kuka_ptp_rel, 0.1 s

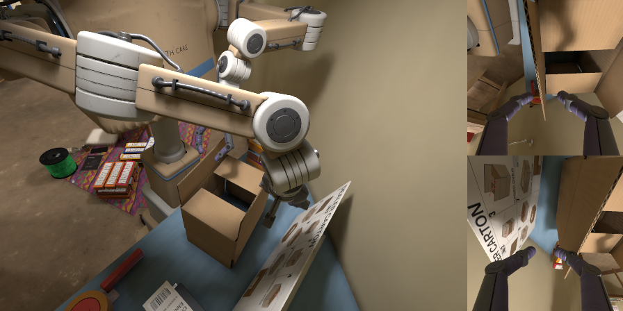R joints 97 -5 -117 40 -54 44 -39, 503 -17 314, -6 44 -89, -99 -15 0, 30, tips 0 -24 146, 0 23 146. L joints 90 7 -90 121 -67 -14 29, 269 -34 319, 7 -44 -89, 99 15 0, 39, tips 0 28 146, 0 -28 147. Torso joints 722. Base. Camera 579 -340 741, -42 58 -70, 76 64 7

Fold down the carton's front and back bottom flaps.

R: PTP_REL {A1 -0.99, A2 2.21, A3 2.48, A4 3.73, A5 -0.27, A6 -3.01, A7 0.27}
R: GRIP(29.5)
L: PTP_REL {A1 -1.09, A2 0.51, A3 -0.54, A4 -1.60, A5 0.93, A6 -0.42, A7 -2.41}
L: GRIP(39.2)
